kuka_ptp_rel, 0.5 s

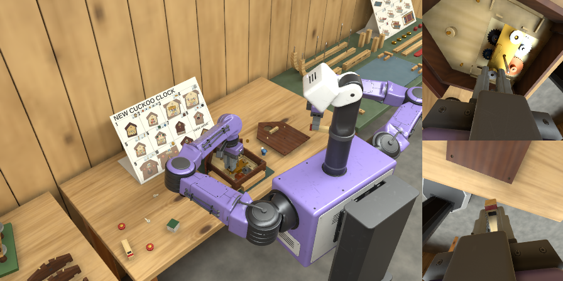R joints 119 80 68 121 59 116 144, 417 -339 982, 0 -1 -100, 60 -80 0, 19. L joints 96 25 80 94 -55 -99 27, 496 43 911, 0 0 -100, -95 -32 0, 17. Torso joints 721. Base. Camera -460 726 2031, 65 -41 -64, -57 -82 -5

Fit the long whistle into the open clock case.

R: PTP_REL {A1 0.09, A2 -0.04, A3 0.04, A4 -0.07, A5 0.02, A6 0.16, A7 -0.11}
R: GRIP(0.0)
L: PTP_REL {A1 -5.73, A2 0.34, A3 6.80, A4 -0.10, A5 -1.80, A6 -6.47, A7 -42.44}
L: GRIP(0.0)
SET_torso({t1 -1.0})
